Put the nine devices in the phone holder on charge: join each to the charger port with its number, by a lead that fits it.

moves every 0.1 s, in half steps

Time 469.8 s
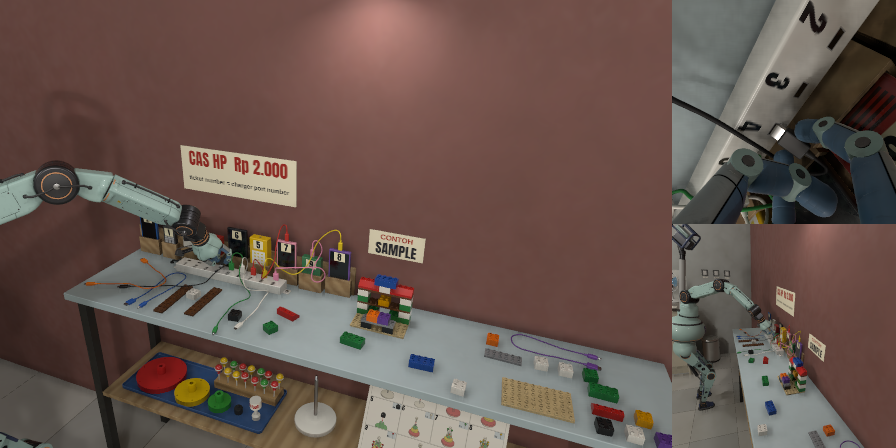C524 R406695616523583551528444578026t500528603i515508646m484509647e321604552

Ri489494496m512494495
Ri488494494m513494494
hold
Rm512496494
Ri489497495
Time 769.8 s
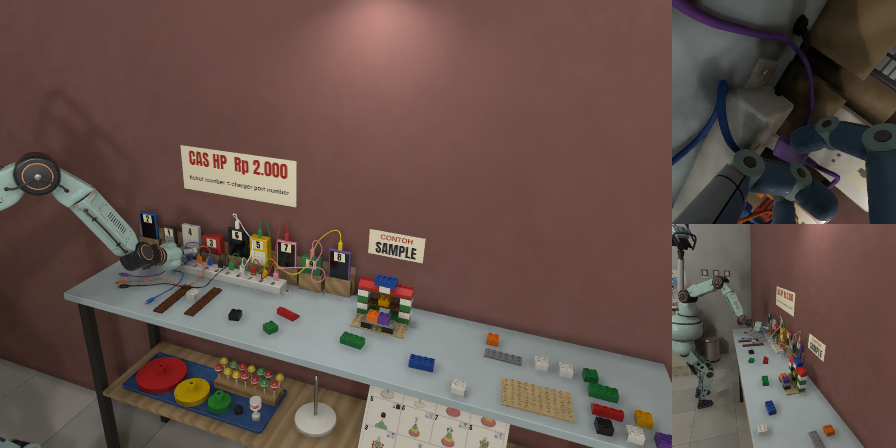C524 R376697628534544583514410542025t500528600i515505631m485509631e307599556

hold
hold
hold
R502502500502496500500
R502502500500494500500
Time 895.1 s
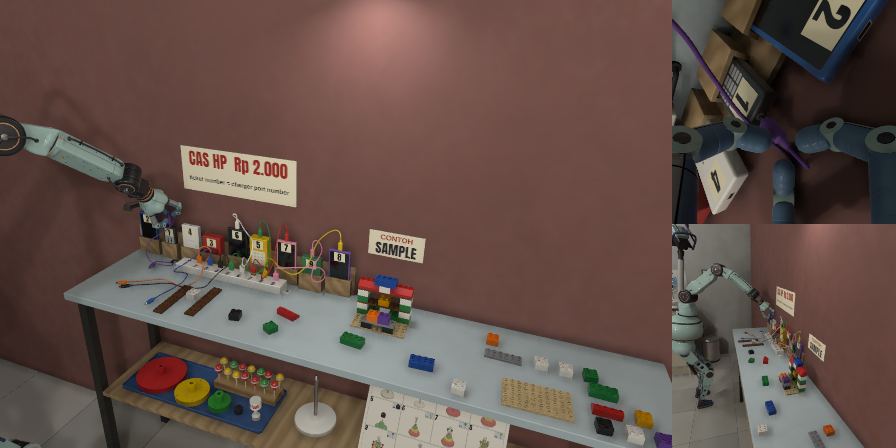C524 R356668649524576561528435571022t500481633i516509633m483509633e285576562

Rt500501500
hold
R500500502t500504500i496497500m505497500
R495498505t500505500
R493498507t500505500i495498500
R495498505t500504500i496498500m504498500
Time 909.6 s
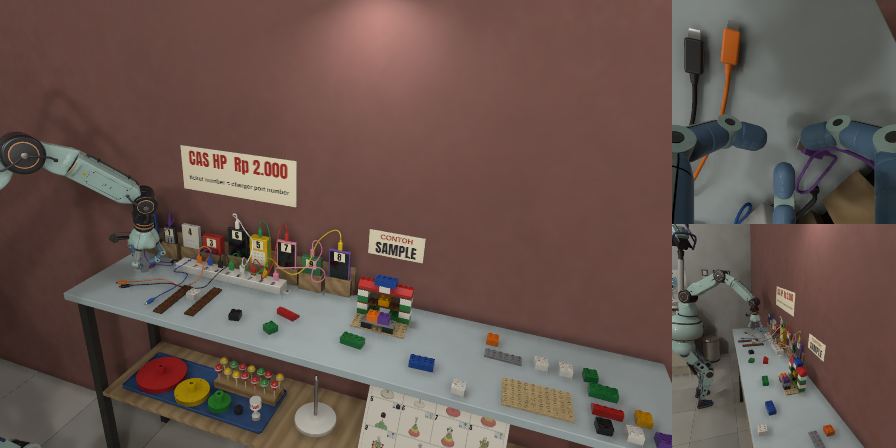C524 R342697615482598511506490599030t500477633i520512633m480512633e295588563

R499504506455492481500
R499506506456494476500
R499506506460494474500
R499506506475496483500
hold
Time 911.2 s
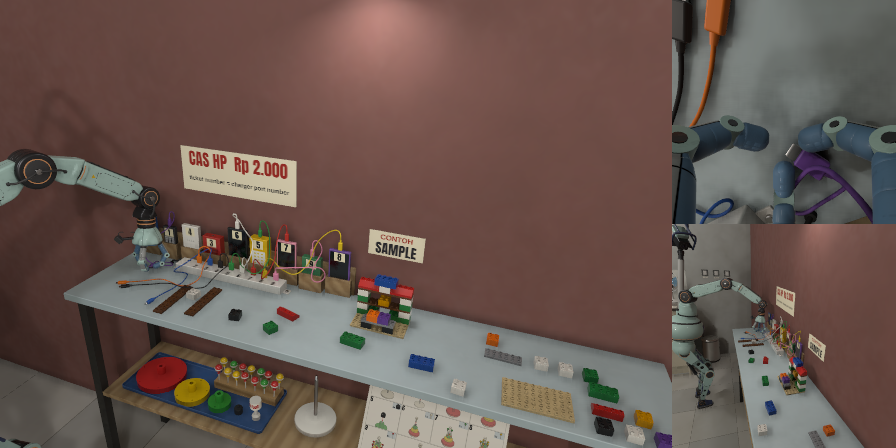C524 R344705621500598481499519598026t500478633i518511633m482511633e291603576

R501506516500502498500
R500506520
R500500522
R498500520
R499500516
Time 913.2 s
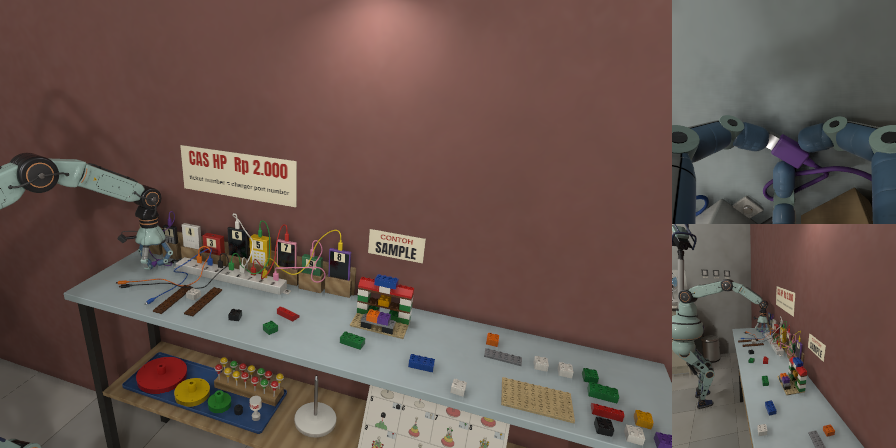C524 R344707629500600491508509599027t500478633i518511633m482511633e291606577

hold
Rt500501499
Rm500500499
Ri495497501m505497501
Ri492495497m507496498
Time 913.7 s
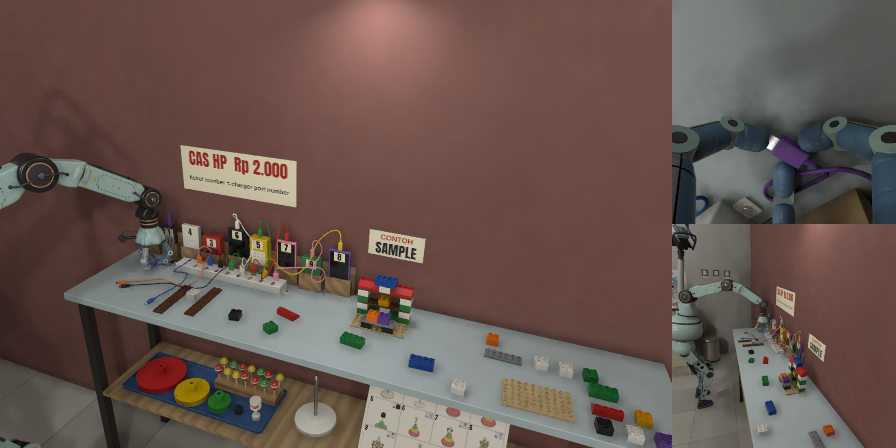C524 R344707629500600491508509599025t500479632i518510633m482510633e291606577

Ri491495494m509495494
Ri491495494m509495494
Ri491496494m509496494
Ri490497493m510497493
hold
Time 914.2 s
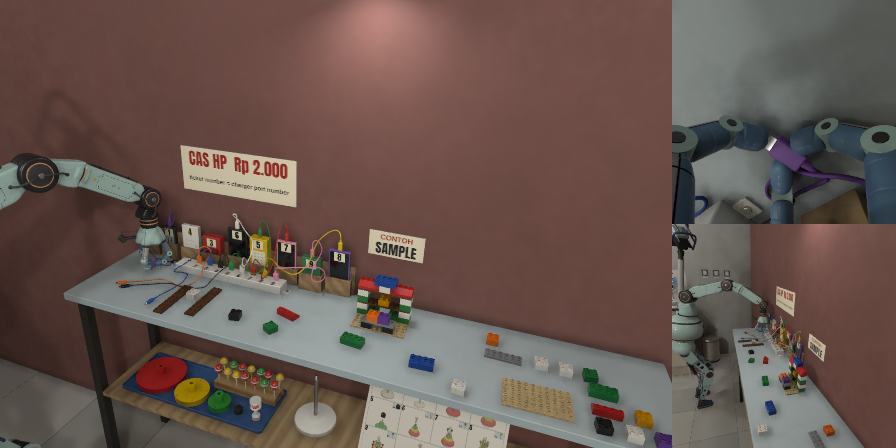C524 R344707629500600491508509599019t500478633i514506631m486506631e291606577

hold
Rm510498494
hold
hold
R498494489
R496486479
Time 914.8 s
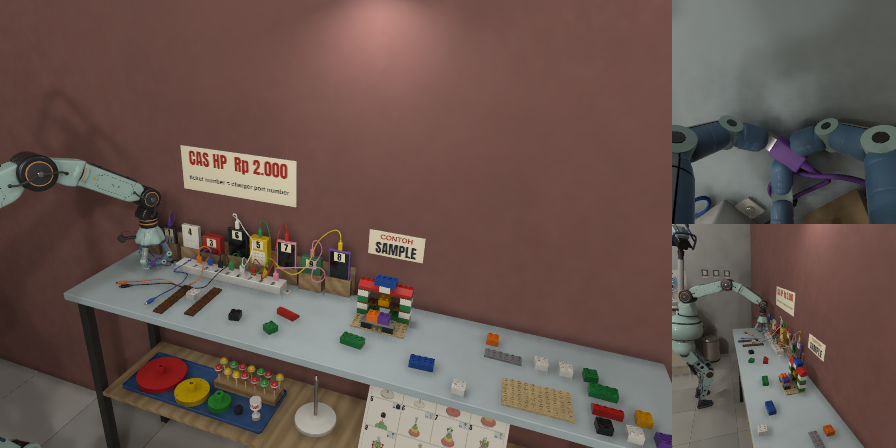C524 R344707628500600491508509599019t500478633i514506631m486506630e291605577

R492476466
R492468458502500500500
R491454450
R488440443502502500500
R489428449504502501500
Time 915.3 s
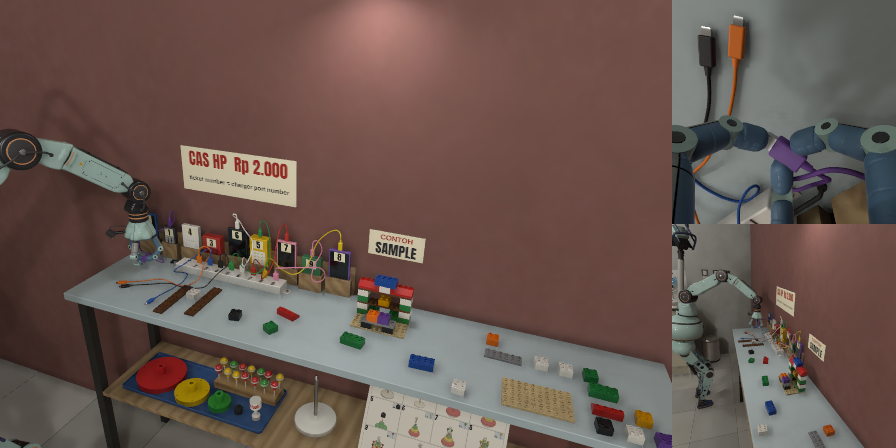C524 R341694615500600493509507599019t500478633i514506631m486506630e288588570

R491420460504502501500
R494414468
R497416473502502500500
R498420479
R498430487
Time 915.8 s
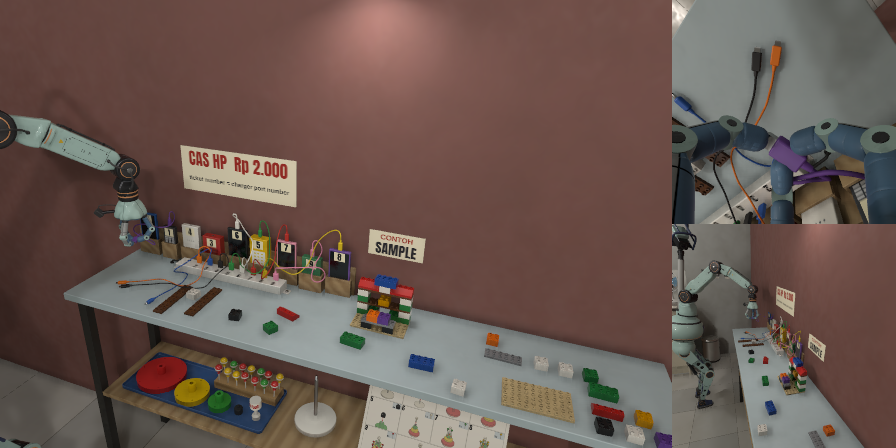C524 R340672608500600496510504599019t500478633i514506631m486506630e281571560

R499444494500500502500
R501458496
R502478498
R502492500500500500500
hold
hold
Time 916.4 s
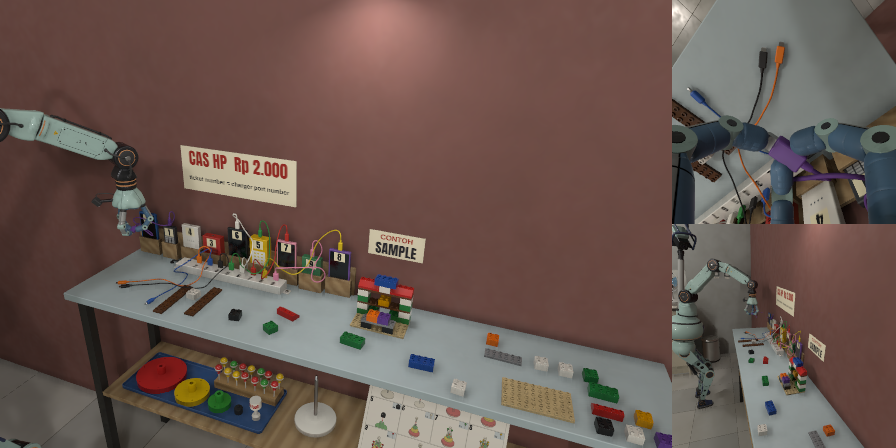C524 R340665607500600497510503599019t500478633i514506631m486506630e279568557

R512508502515500505500
R526514503532500512500
R534516504542502514500
R531516506547502511500
R529516507550504505500
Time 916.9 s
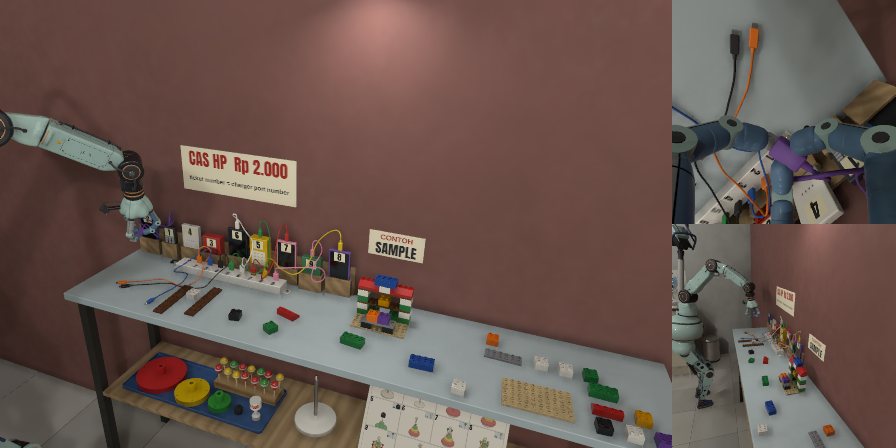C524 R346668609491597524512477597019t500478633i514506631m486506630e285569552

R529516509551506501500
R528516511550510495500
R530518516549516489500
R529520518542520481500
R531522520535522474500
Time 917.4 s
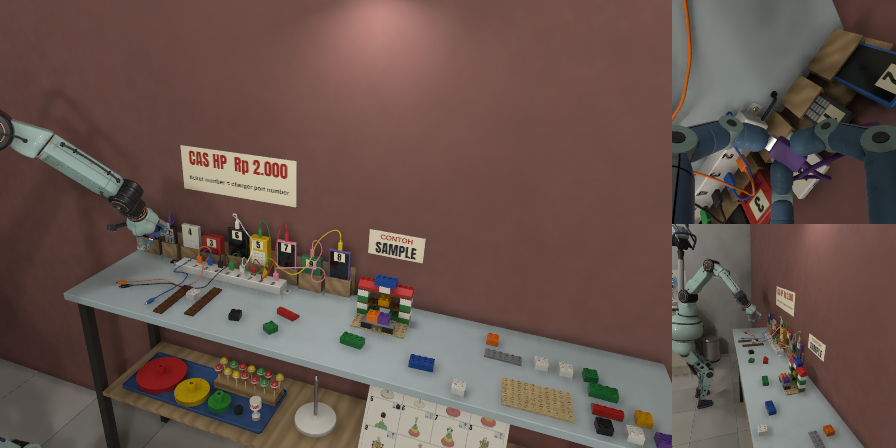C524 R354672614502578563518438576019t500478633i514506631m486506630e290569547

R532524522526524468500
R534526525516526466500
R533528529505522470500
R531528530500516480500
R526524527500508488500
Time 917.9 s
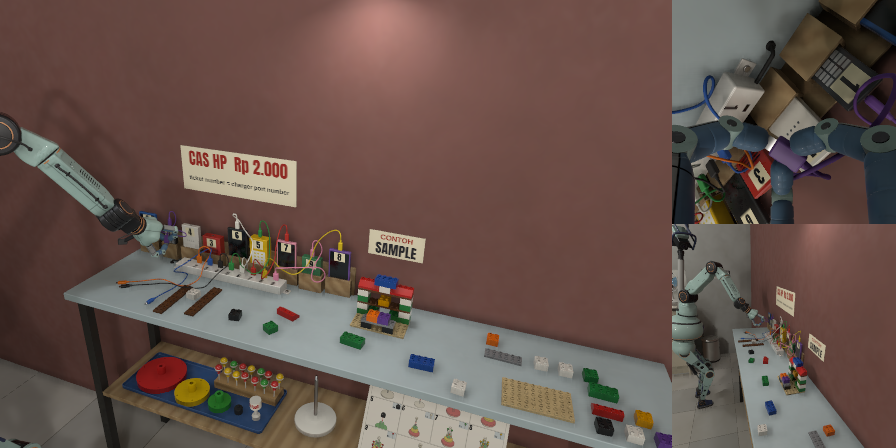C524 R363679621533565568514425565019t500478633i514506630m486506630e291573552

R518516522501502494500
R510508512
hold
hold
hold
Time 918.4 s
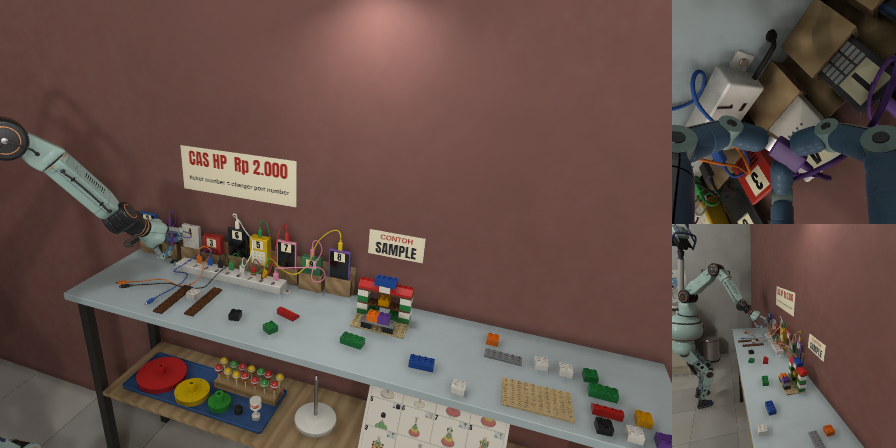C524 R366681624535564568512424564019t500478633i514506630m486506630e292576554

Rt500505506
Ri492498495
hold
Rt500503500m508498495
Ri491498494
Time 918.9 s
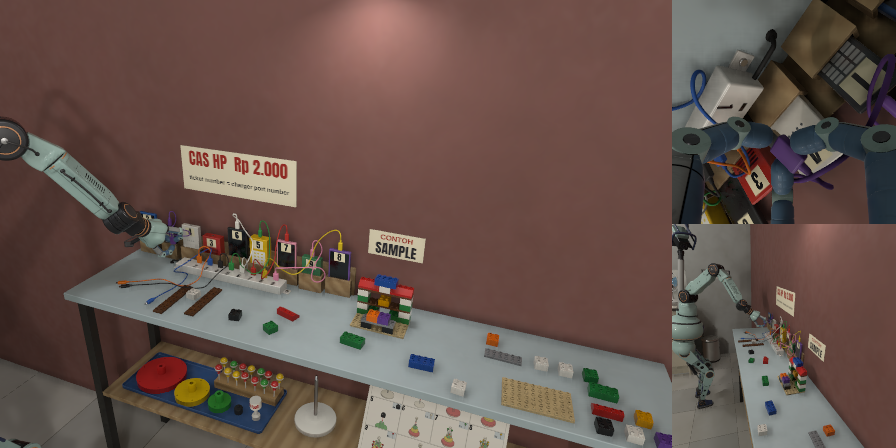C524 R366681624535564568512424564017t500482638i514506631m486507631e292576554

Ri491499495
Rm508499496
hold
hold
Rt500512498
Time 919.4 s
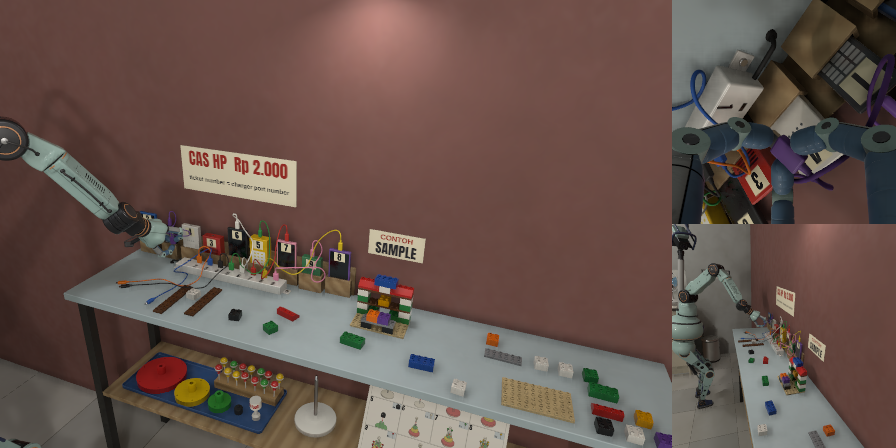C524 R366681624535564568512424564017t500482638i514506631m486507631e292576554

hold
hold
Rt500507497i491497494m509497495
Ri491496494
hold
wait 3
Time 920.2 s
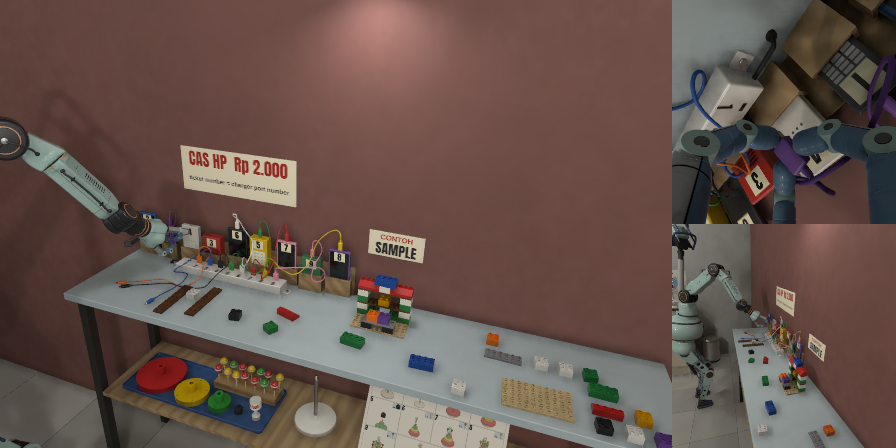C524 R366681624535564568512424564015t500487640i514508631m486509631e292576554

R504506503489502506500
R509510504478504510500
R512508502476504510500
R508504501478504508500
R506502501478504508500
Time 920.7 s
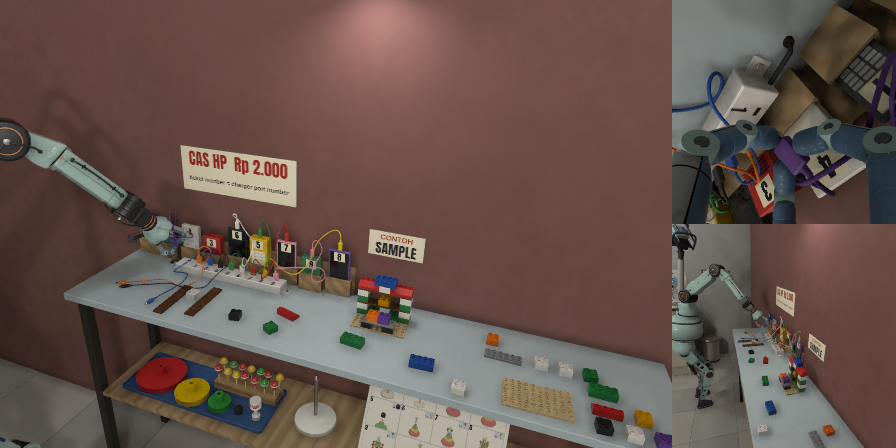C524 R368683624531577555520438576015t500487640i514508631m486509631e292577556

R506504501478504508500
R508506501478504510500
R508506501478504510500
R510508502473506511500
R512508502472506511500
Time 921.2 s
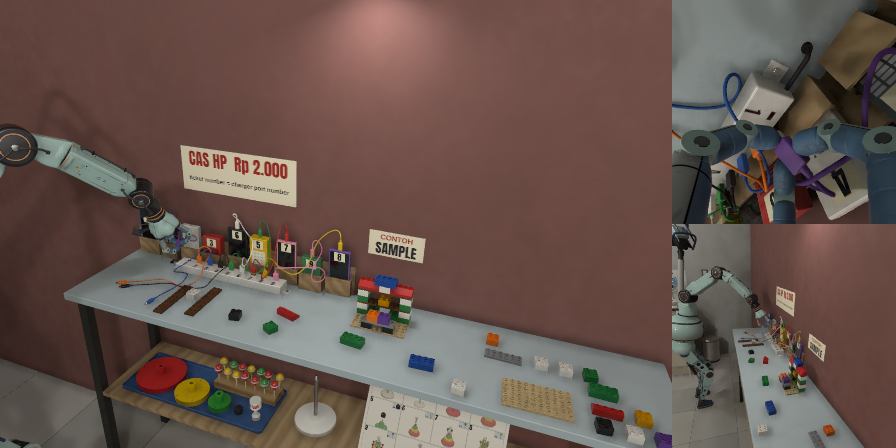C524 R370685624525590535527458587015t500487640i514508631m486509631e293582559

R510508500480506507500
hold
hold
hold
R500500500t500492500
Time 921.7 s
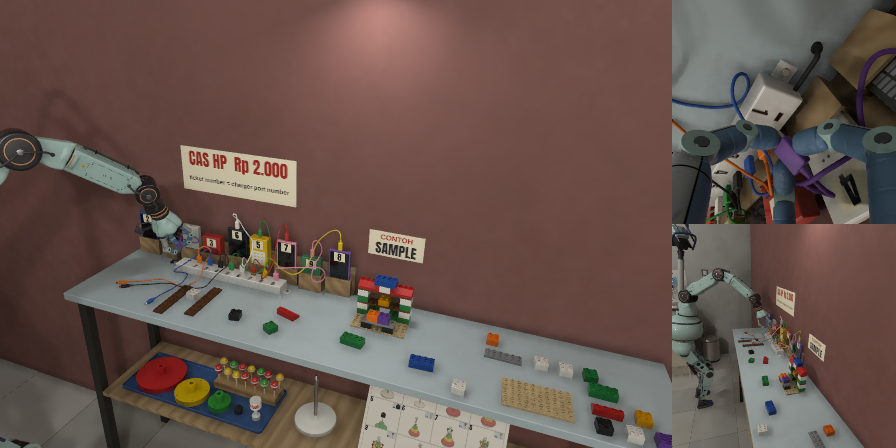C524 R371686624524592530530464588015t500487640i514508631m486509631e294585561

Rt500489502
Rt500483504
Rt500483503
Rt500483502i491499495m508499496
Rt500483501i491500495
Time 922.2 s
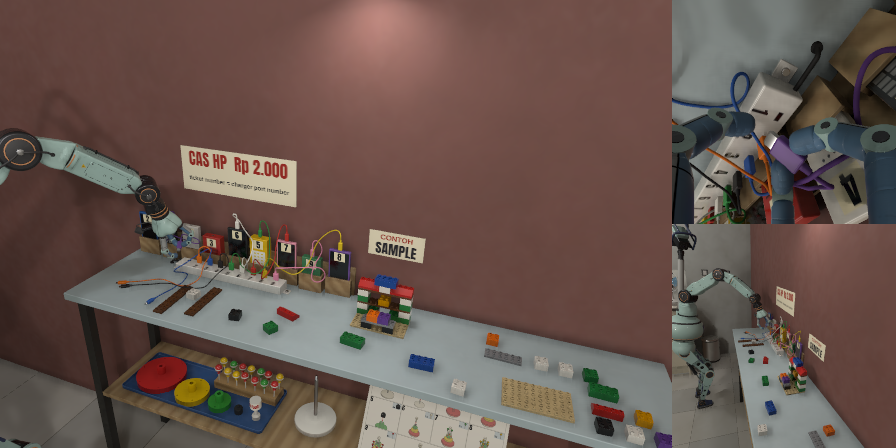C524 R371686624524592530530464588029t500463643i514505630m486507631e294585561

Rt500482500
Rt500481500
Rt500481499
Rt500480498
Rt500480497
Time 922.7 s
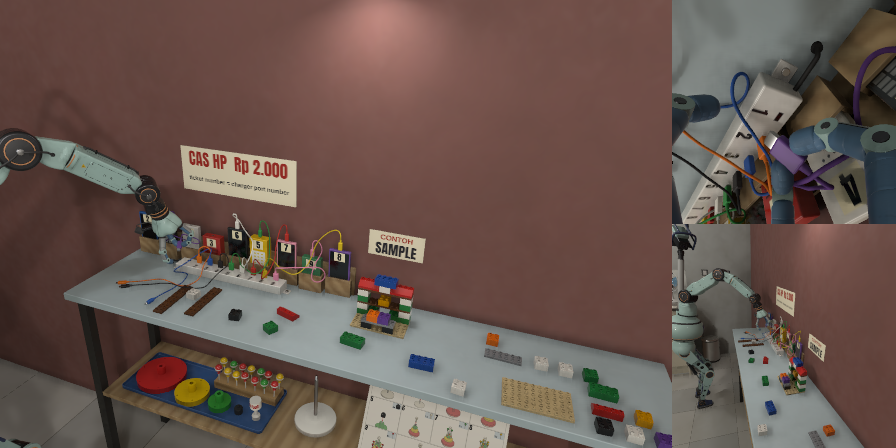C524 R371686624524592530530464588049t500434643i514506630m486507631e294585561

hold
R502502500
R507508505
R514516513
R517522517
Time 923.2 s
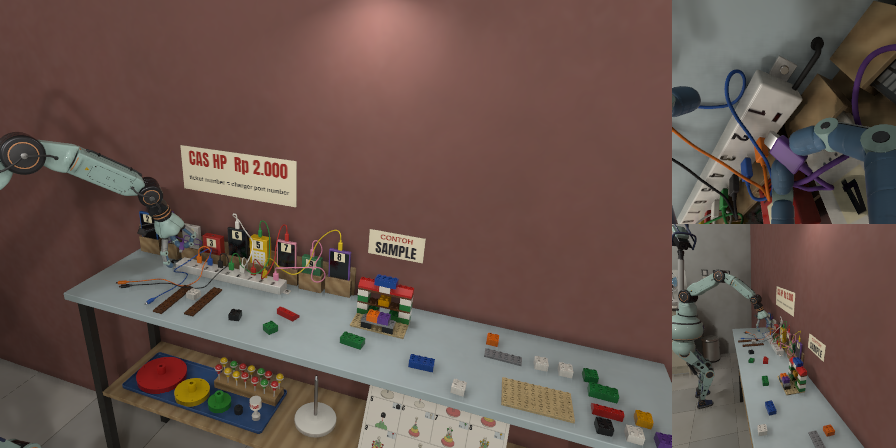C524 R373688626524592530530464588056t500423641i514506630m486507631e296588562

R519524518
R514522513502498498500
R509520508
R506510503
hold
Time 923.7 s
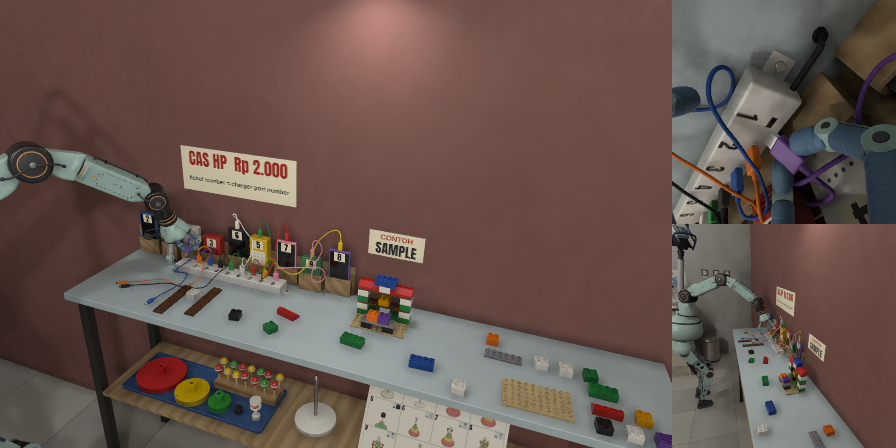C524 R376693629524592531529463588056t500423641i514506630m486507631e298594564

hold
hold
R498486498498502500500
R496476497498502502500
R496480499498502502500
hold
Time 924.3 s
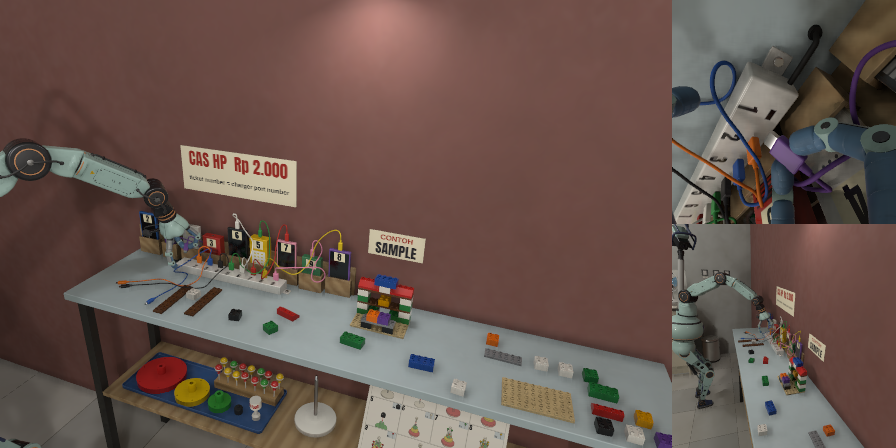C524 R375689628524593529530464588056t500423641i514506630m486507631e297592563

hold
hold
Rt500517505
hold
Rt500517504
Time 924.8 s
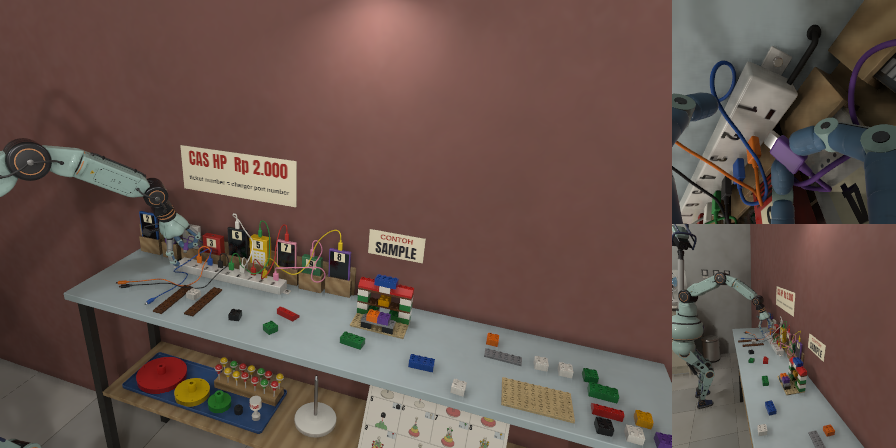C524 R375689628524593529530464588046t500437645i514506630m486507631e297592564

Rt500518502
Rt500518502
Rt500518501
Rt500518499
Rt500518498
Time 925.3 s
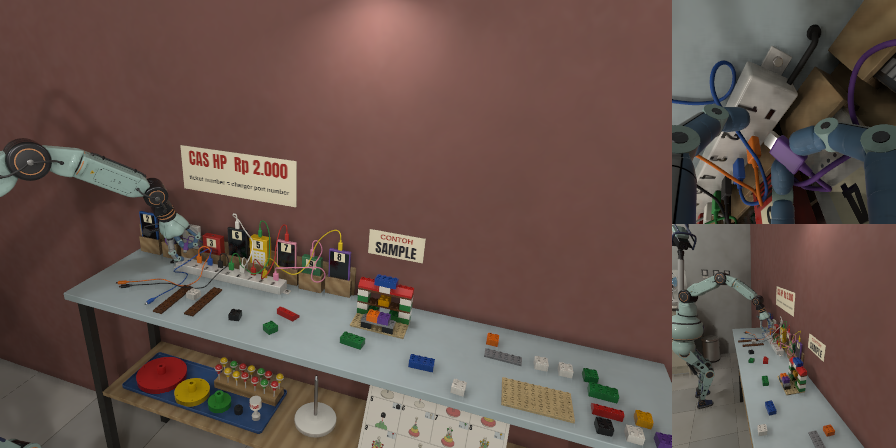C524 R375689628524593529530464588029t500463646i514506630m486507631e297592564

hold
hold
hold
hold
Rt500492499
Rt500501499
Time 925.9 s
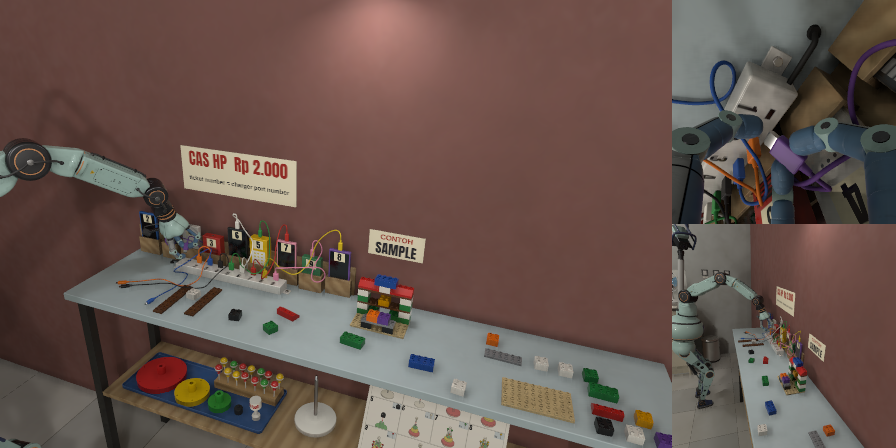C524 R375689628524593529530464588024t500470645i514506630m486507631e297592564

Rt500517495
Rt500517496
Rt500517495
Rt500516494
Rt500516493i492498495
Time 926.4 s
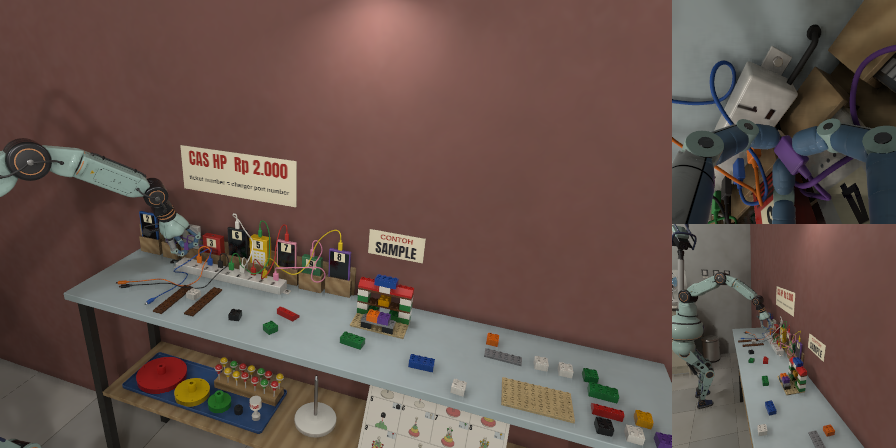C524 R375689628524593529530464588014t500488641i514508631m486509632e297592564

Rt500516493i492497495
hold
hold
hold
Rt500496500
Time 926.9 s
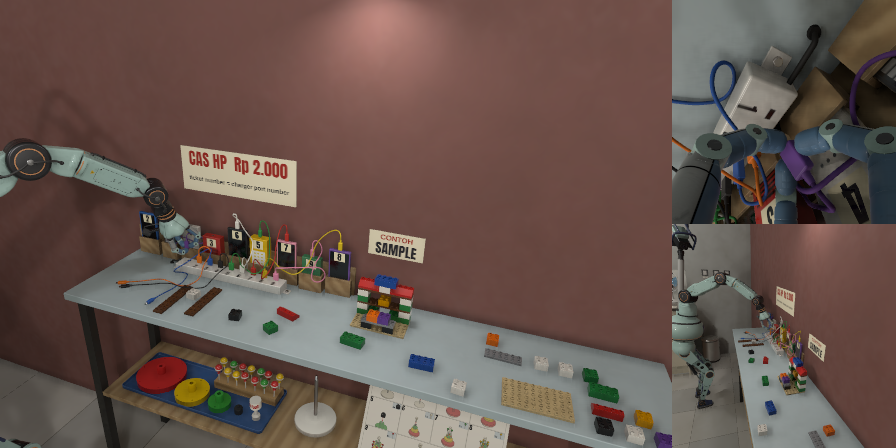C524 R375689628524593529530464588012t500494640i515509631m486510632e297592564

Rt500493499
Rt500491500
Rt500483505i492498495m508498496
Rt500483504i492500496
Rt500483504
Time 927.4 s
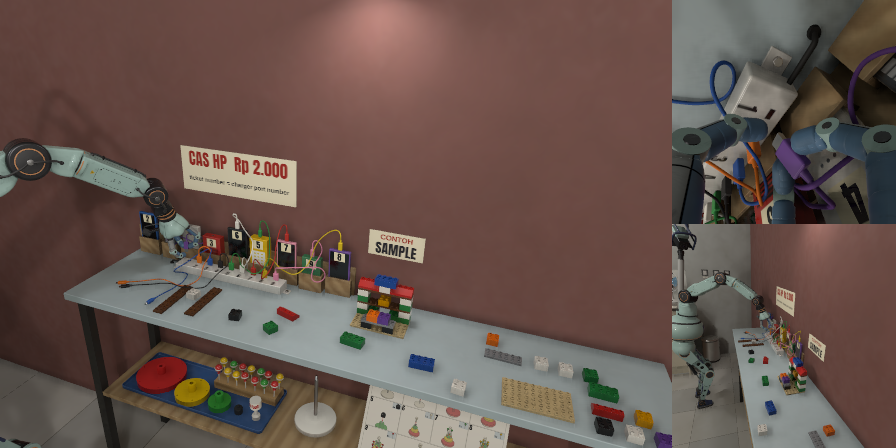C524 R375689628524593529530464588022t500474644i515506631m486508631e297592564

Rt500483502
Rt500482502
Rt500481501m508499496
Rt500481500
Rt500480499
